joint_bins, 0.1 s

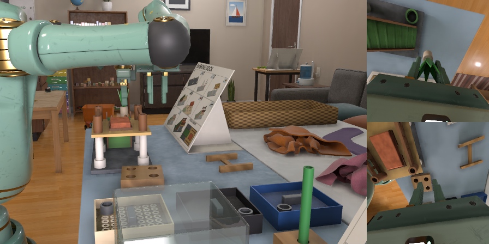R joints 105 45 -78 117 -128 126 -43, 457 -182 203, 0 0 -100, 94 -33 0, 24. L joints 115 44 -104 103 126 -98 67, 524 215 135, 1 0 -100, 35 94 0, 34. Torso joints 222. Base. Camera -1 -1081 360, 50 84 -21, 86 -51 0

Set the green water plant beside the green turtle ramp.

128 128 128 128 128 128 128 55 132 131 126 147 127 130 143 58 128 128 128 128
